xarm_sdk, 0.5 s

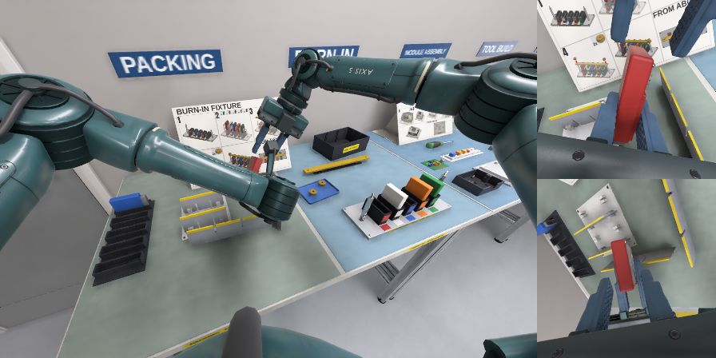R 543 -38 237, -7 49 -87, -1 -87 -49, 34. L 521 1 170, 87 23 -45, -2 -88 -48, 21. Base. Camera 115 -8 483, 78 -8 -62, -10 -100 0
right.set_servo_cartesian([542.8, -37.8, 237.0, -150.4, 4.0, 1.6])
right.set_gripper_position(260)
left.set_servo_cartesian([520.6, 1.2, 169.6, -132.7, -48.9, -40.4])
left.set_gripper_position(159)
base.move(0.0, 0.0, 0.0)

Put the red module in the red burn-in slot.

right.set_servo_cartesian([538.3, -14.6, 195.9, -150.5, 4.0, 1.6])
left.set_servo_cartesian([520.7, 1.0, 169.7, -132.7, -48.9, -40.4])
left.set_gripper_position(59)
